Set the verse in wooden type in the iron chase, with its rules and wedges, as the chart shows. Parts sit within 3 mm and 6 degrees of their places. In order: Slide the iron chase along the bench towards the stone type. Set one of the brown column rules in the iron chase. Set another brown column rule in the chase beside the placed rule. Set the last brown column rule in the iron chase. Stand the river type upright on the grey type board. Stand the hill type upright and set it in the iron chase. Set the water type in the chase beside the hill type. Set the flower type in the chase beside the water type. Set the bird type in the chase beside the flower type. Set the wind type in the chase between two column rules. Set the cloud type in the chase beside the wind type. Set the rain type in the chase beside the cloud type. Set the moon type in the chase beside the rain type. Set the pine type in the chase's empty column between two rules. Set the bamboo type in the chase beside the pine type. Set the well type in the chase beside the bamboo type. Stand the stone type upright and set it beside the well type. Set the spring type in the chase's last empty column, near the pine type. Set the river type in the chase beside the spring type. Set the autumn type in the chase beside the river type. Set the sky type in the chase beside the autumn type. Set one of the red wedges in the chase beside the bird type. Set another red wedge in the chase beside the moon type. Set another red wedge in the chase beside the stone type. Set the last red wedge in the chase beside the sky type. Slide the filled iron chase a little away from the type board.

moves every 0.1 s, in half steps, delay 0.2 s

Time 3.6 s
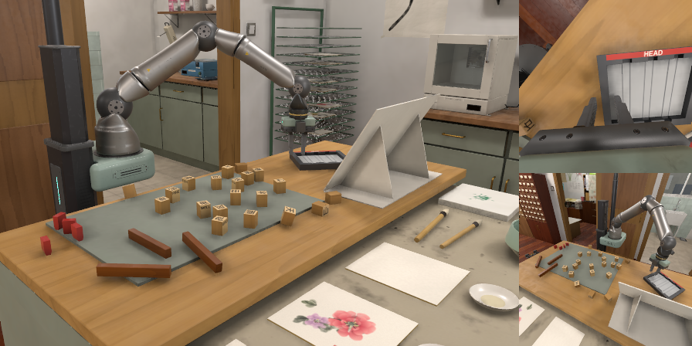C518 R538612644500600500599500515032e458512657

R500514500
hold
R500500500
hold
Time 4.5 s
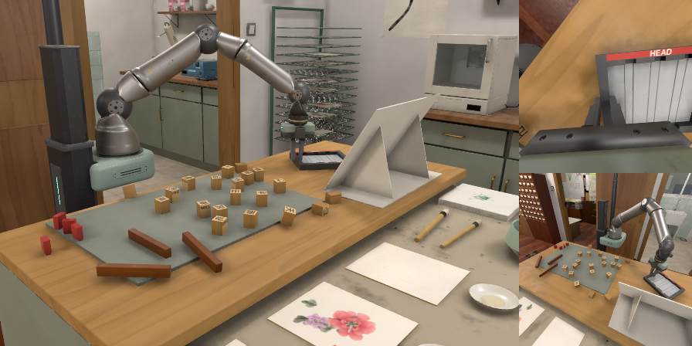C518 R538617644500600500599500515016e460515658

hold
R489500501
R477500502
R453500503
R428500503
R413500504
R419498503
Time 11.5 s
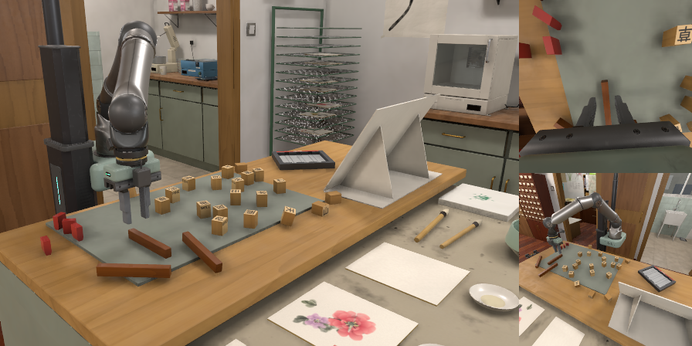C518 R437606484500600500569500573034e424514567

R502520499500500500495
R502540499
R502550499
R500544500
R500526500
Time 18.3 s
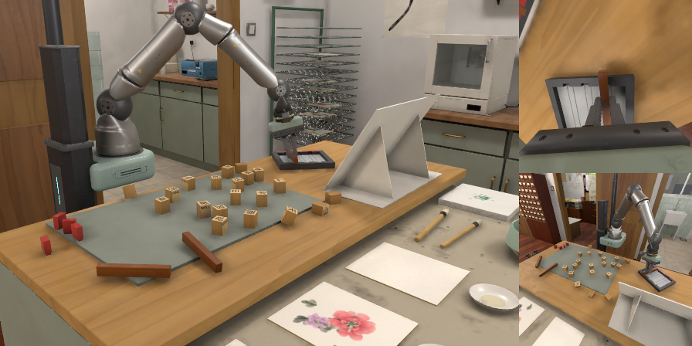C518 R534612636523597500404522486014e449498629

R496506497500500513500
R497508499497500526500
R500508500496500533500
R503510501497500526500
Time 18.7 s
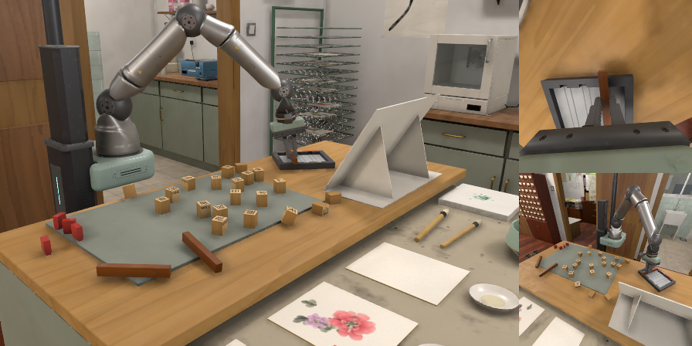C518 R533612636515599502402515487014e451500627

R503514501499500512500
R502516499
R501518497
R500500500500500500500
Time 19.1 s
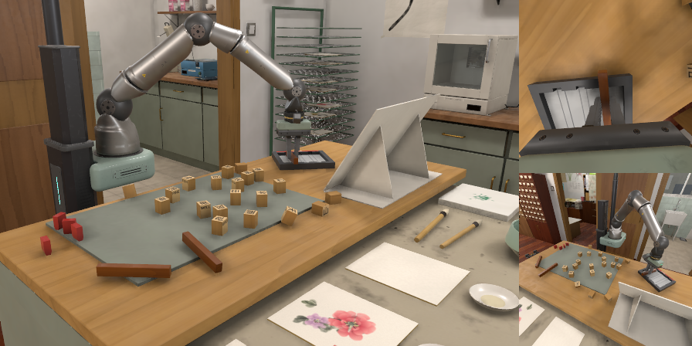C518 R534613636500600499401500487014e457507629

hold
hold
R499500498
hold
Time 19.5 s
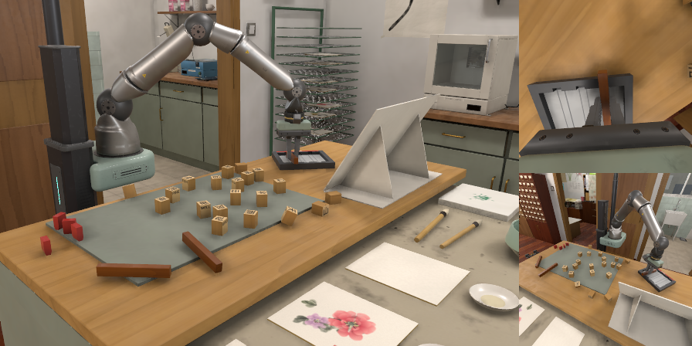C518 R534613636500600500401500487014e457507629

hold
R499492498
R499484498501498502500
R500486500502498514500
R503494501503500525500
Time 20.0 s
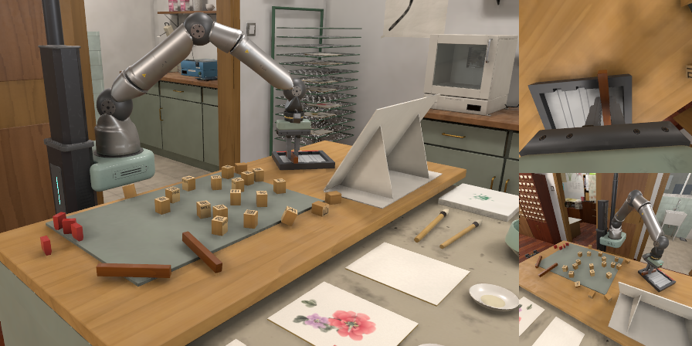C518 R533612636500600500401500486014e456506628

R503500501505500529500
R499498503504500527500
R500500500501500517500
R501502502501500506500
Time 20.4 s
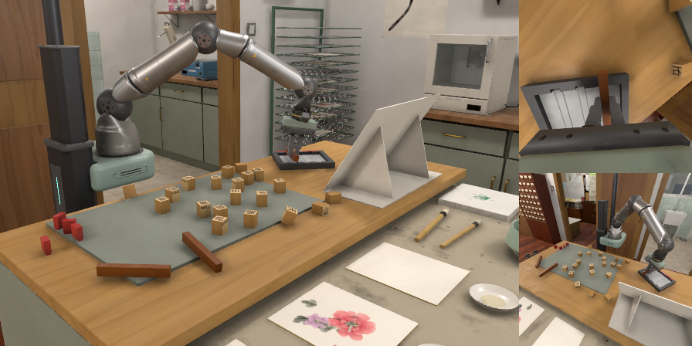C518 R534611636482598502403483486014e462513627

R500500500501500502500
hold
hold
hold
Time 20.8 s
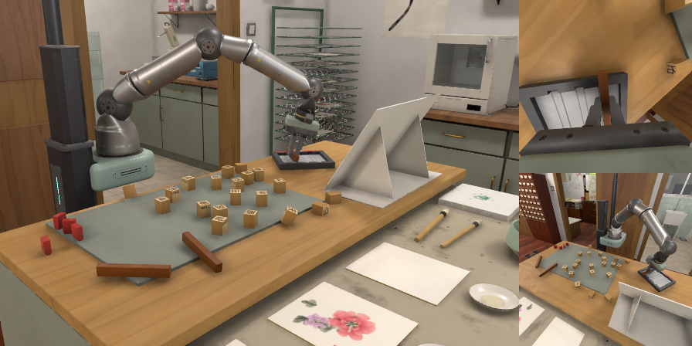C518 R534611636477597503404477485014e465518627

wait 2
R500504500497498499500
R500508500
R502508499
R502504495
R500502496498500501500
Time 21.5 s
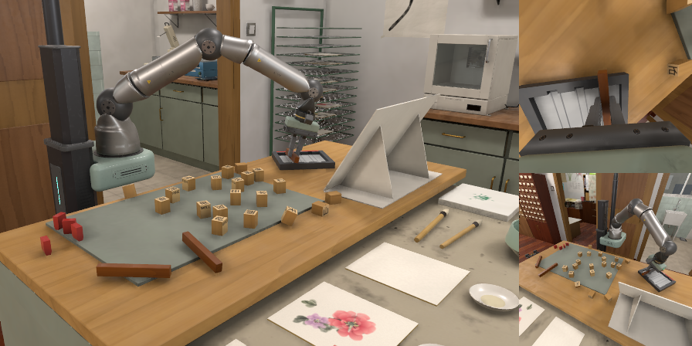C518 R534612636477597502404477485014e465518628

R499502498493500499500
R501502502494500496500
R504500503498500492500
R503502501501500484500
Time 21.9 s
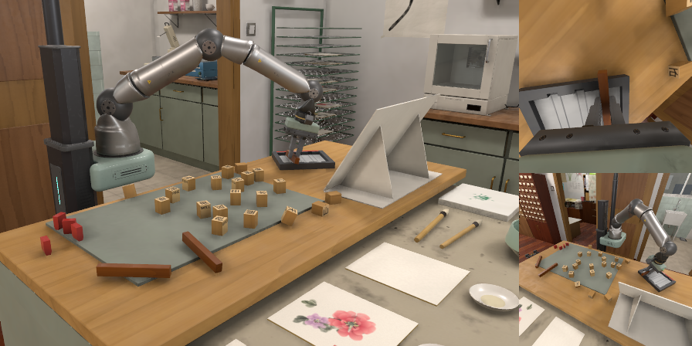C518 R534613635477597499404477486014e465518629

R500502500504500476500
R498502501506500471500
R498504501504500476500
R498508501
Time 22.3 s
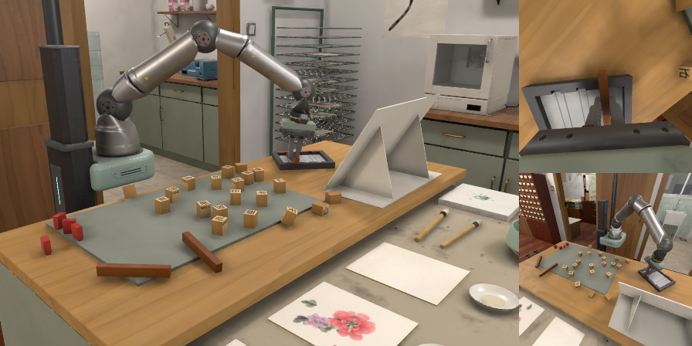C518 R534613635492600500401492485014e461512628

R500512500
R500516500
R500500500500500500500
hold
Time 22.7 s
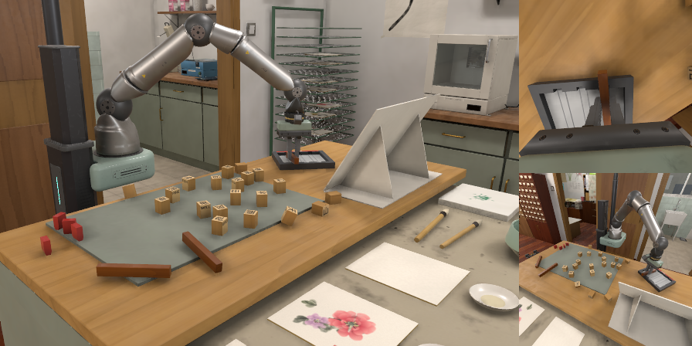C518 R534613635500600501401500485014e457507627

hold
hold
hold
hold
R500488500501500502500
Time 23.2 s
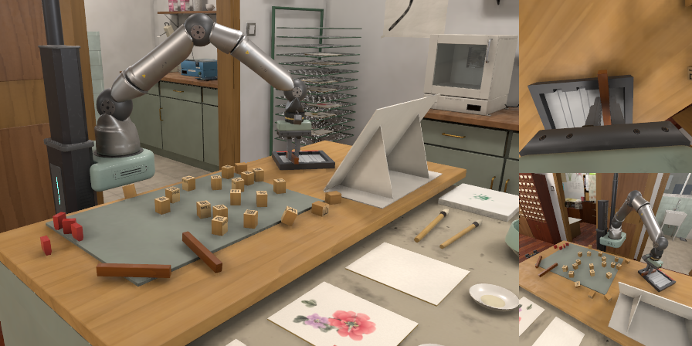C518 R534613635500600501401500485014e457507627

R500476500502500499500
R500482500503500488500
R500494500502500477500
R499498498502500472500
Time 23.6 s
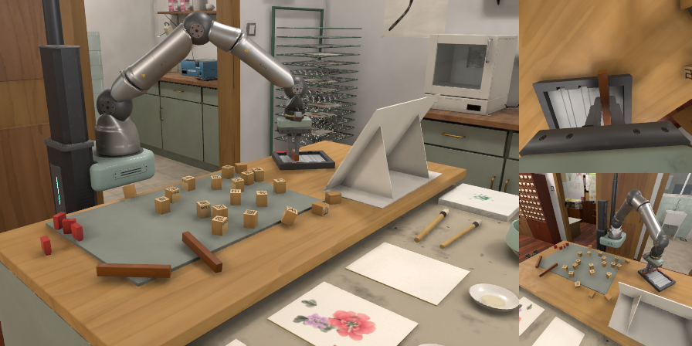C518 R534610635502600502401502485014e456506627

R499498498501500475500
R499498498501500484500
R500500500
hold
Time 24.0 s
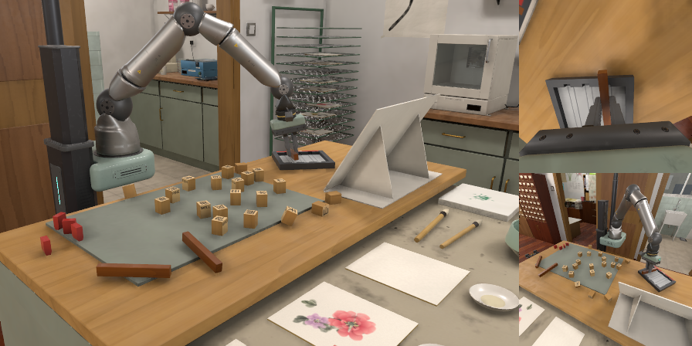C518 R534610635520598503403520486014e450499626

hold
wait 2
R500500500499502498500
R500502500
R500506500
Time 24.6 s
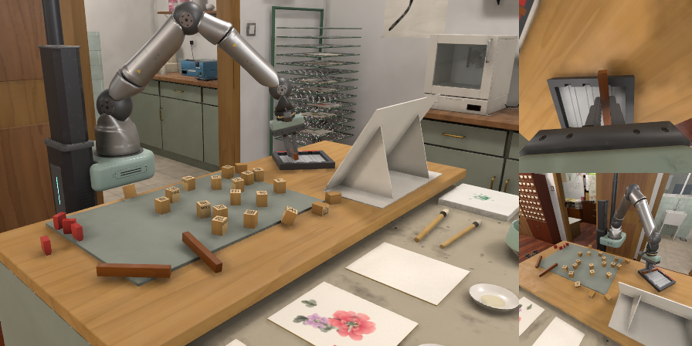C518 R534610635521598503403521486014e449498626

R500510500
R499508503
R498504505
R500504504503500501500
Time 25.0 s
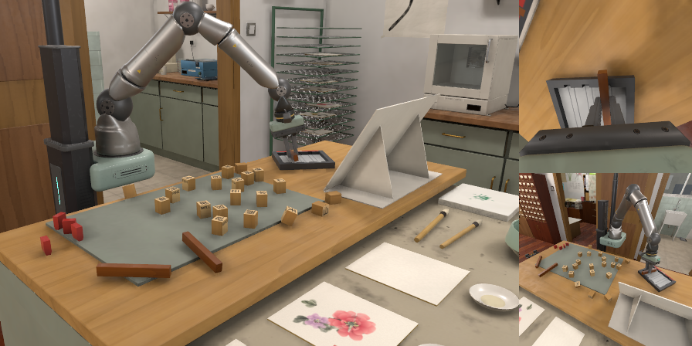C518 R534611635522598503403522486014e449499627

R500506500507500501500
R499506498504500505500
R496504497500500509500
R497502499498500519500
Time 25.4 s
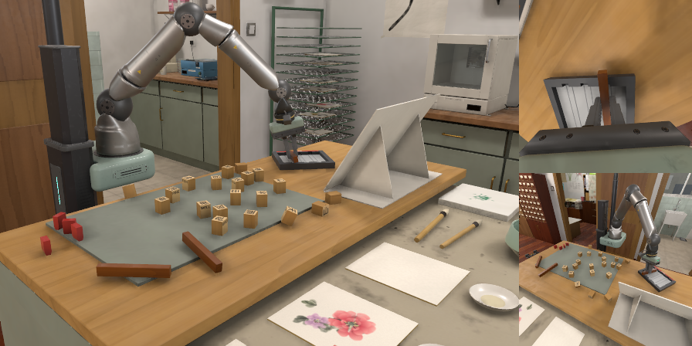C518 R534612636521598505403522487014e450500625

R502502499496500529500
R503504501495500531500
R503506501498500519500
R502510499
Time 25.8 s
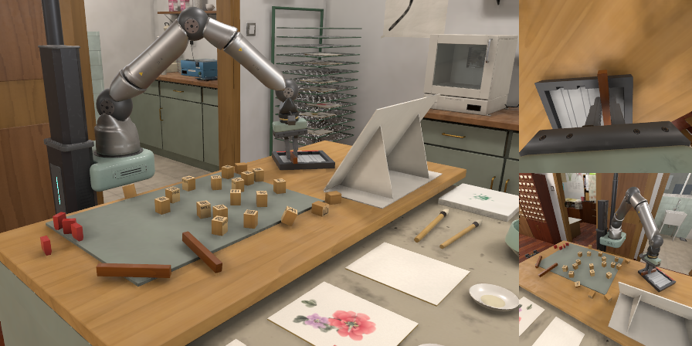C518 R534613636508600504401508487014e454504626

R501514497
R501516497
R502500499
hold
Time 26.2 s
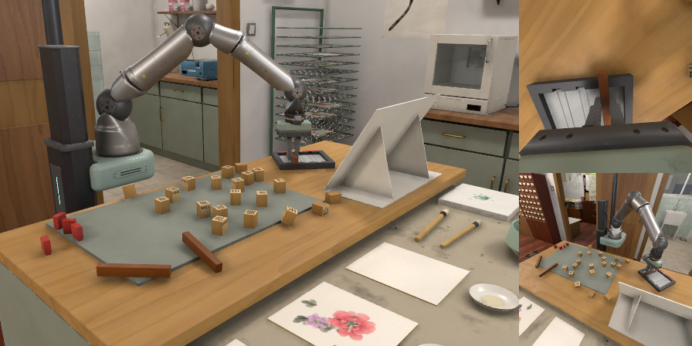C518 R534613636499600503401500487014e458508627

R500502500
hold
hold
hold
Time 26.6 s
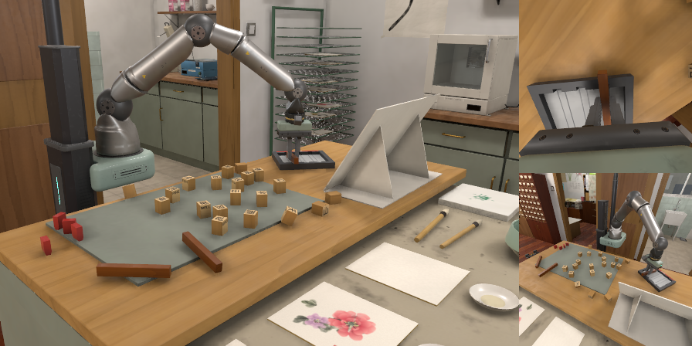C518 R534613636499600503401500487014e457508626

R497488499
R497476499499500498500
R500480500498500487500
R502494499500498476500
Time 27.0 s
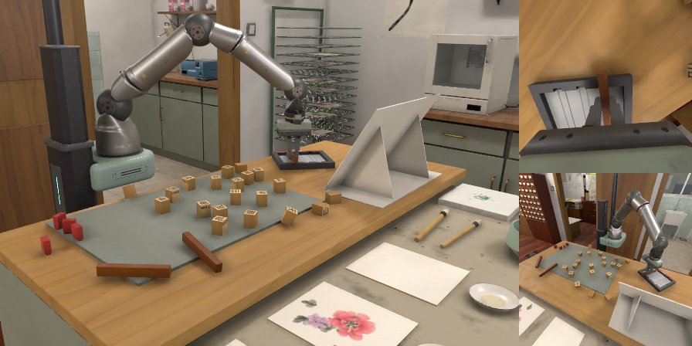C518 R534612636500600503401500487014e457507626

R501498497501498473500
R501498497501498475500
R502500499501500484500
R500498500501500493500
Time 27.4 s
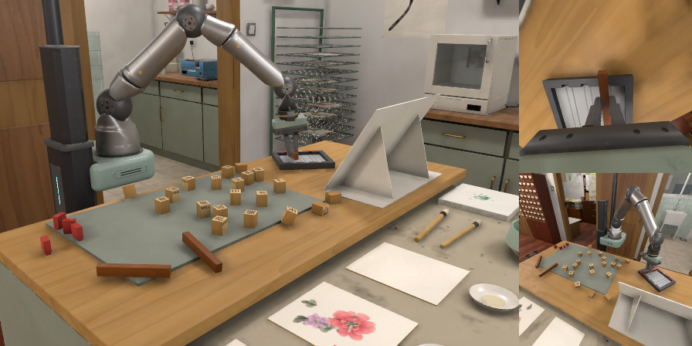C518 R534610635516599503402516486014e451501627

R500500500499500498500
hold
hold
R497496512504498500500
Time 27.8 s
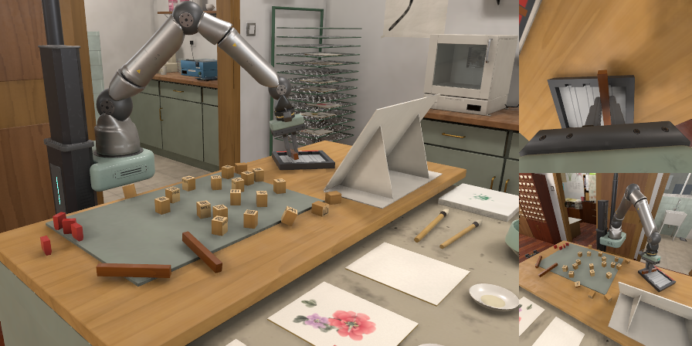C518 R534610635522598503403522486014e449498626

R494494525509498500500
R495496527509498500500
R497502521507498501500
R496506515505498502500
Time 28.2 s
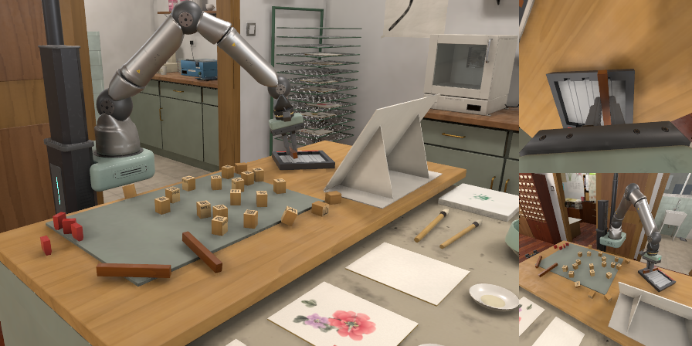C518 R533609639522597507404522486014e448498626

R498504510504498500500
R498502505
hold
hold
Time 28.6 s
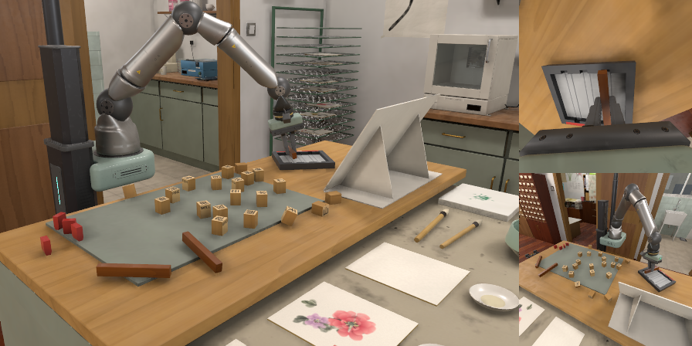C518 R533610642521597511404523485014e449498625

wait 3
R500502500501500502500
R500506500
R500508500
R499508503
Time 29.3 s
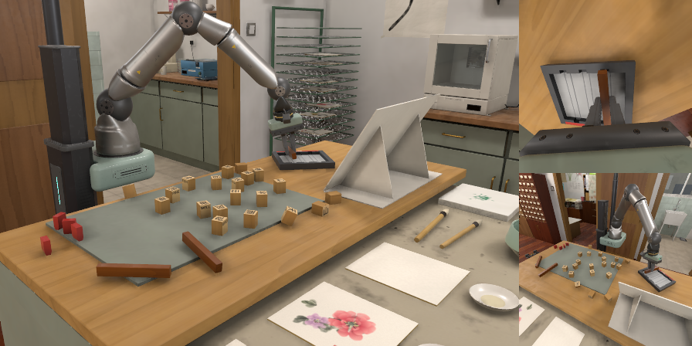C518 R533610642521597511404522485014e449499624

R500506504
R500504504502502499500
R501504502507502501500
R500504500506500504500
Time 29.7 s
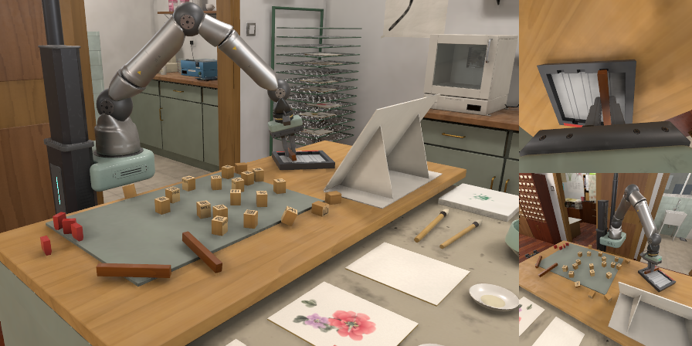C518 R533612643521597511404522485014e450499624

R497502499502500508500
R497502499498500514500
R500504500497500526500
R500504500495500531500
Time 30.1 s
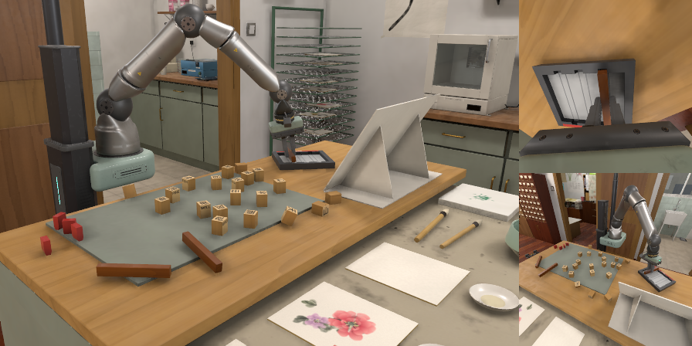C518 R532613642516598514403518487014e451501623

R500506500497500521500
R500510500500500509500
R499512498
R499512498
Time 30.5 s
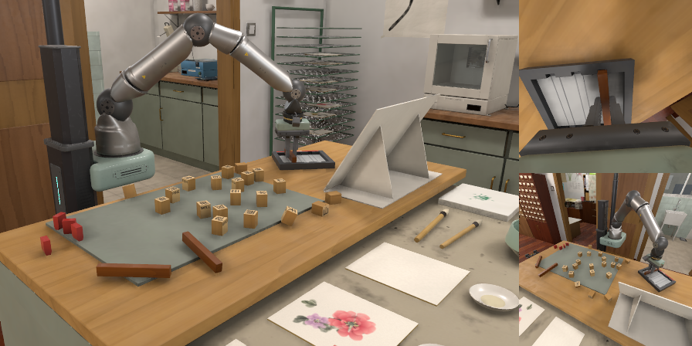C518 R533614643499599512401500486014e457507625

hold
hold
hold
R500502500498500501510
R500502500498500501508
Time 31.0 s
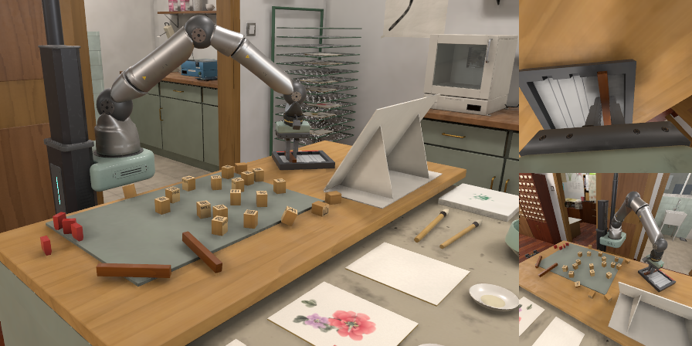C518 R533615642498599512401500486014e458509624

hold
hold
hold
hold
R500480500
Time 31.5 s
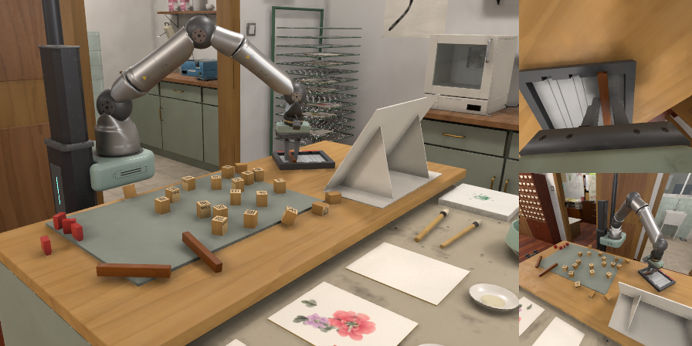C518 R533616642498599512401499486022e458509625

R499460498
R497446495500502500500
R496442486500506500500
R487458464500518500500
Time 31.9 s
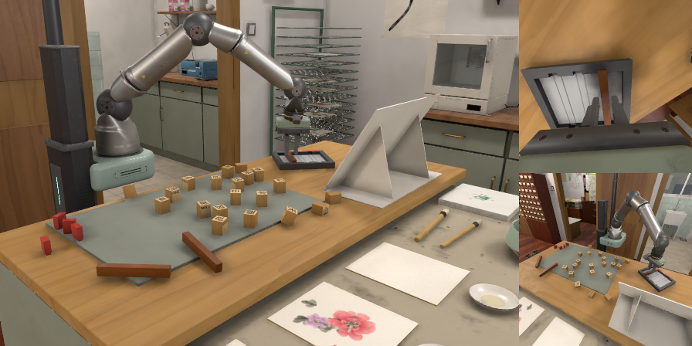C518 R532610642498599512401499486022e457507625

R477482438500528500500
R470496414499538498500
R463500398499546498500
R461500390498550501500
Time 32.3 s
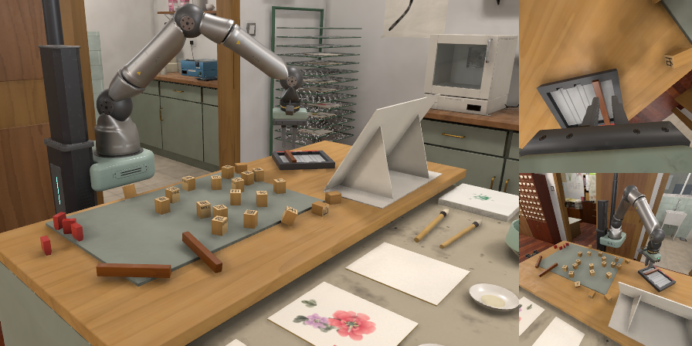C518 R529602632500599512400500503022e451501622

R460500388498550501500
R462500392500550500500
R459500391498550501500
R461500390498550501500
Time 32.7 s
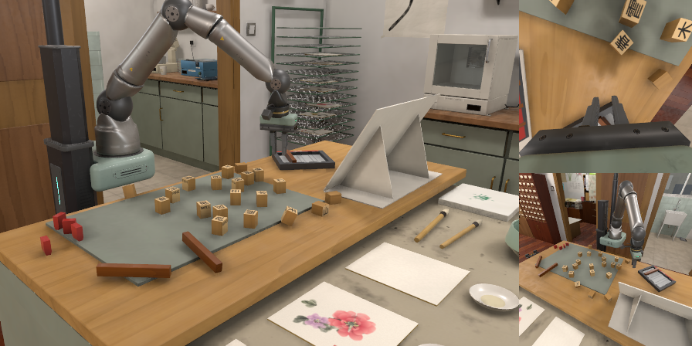C518 R520602608505599510408501540022e443495616

R459500391498550501500
R460500388498548501500
R461500390498548501500
R461500390498550501500
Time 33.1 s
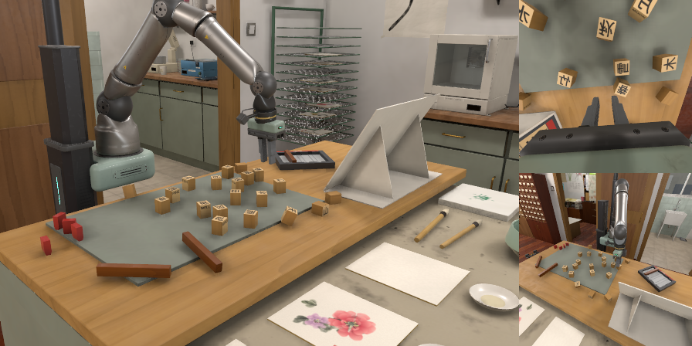C518 R510602583508600506431501572022e438493610

R459500391498550501500
R458500389498550501500
R458500389498550501500
R458500389498550501500
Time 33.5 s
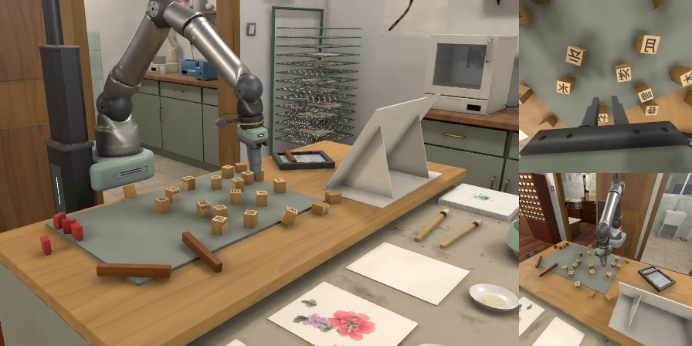C518 R501602559509600502463501593022e435493604

R459500391498550501500
R458500389498550501500
R461500390500548500500
R459500391501548502500
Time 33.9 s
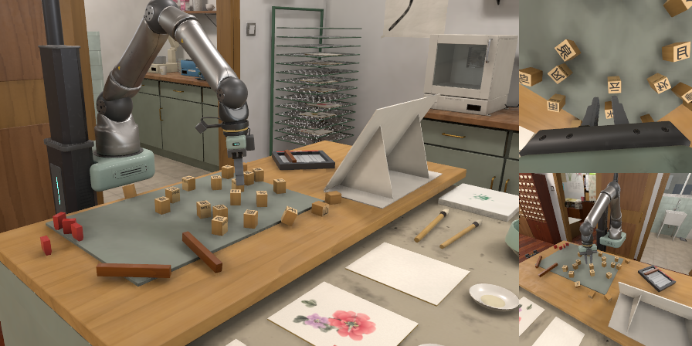C518 R490602531508600497506502600022e436499594

R459500391499550503500
R459500391498550501500
R457500390498550501500
R457500390498550501500
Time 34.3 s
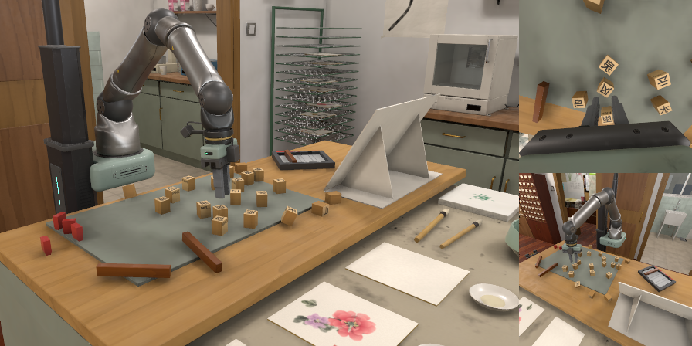C518 R482602509506600495539502592022e437505585

R460500393500548500500
R464502406500542500500
R470506423500534500500
R481512451500522500500
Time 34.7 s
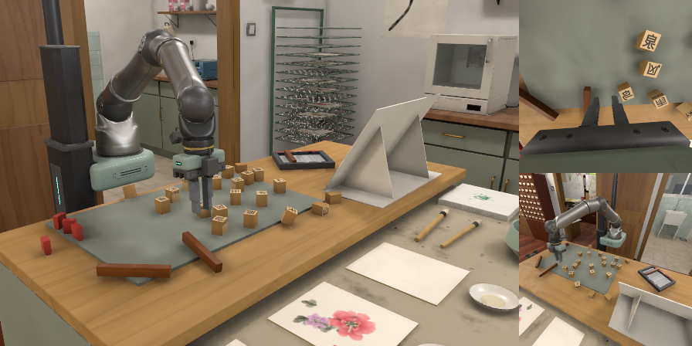C518 R472602486503600494570503571022e436519572

R491518476498512501500
R498512492
R501504497
R499502498500500500500
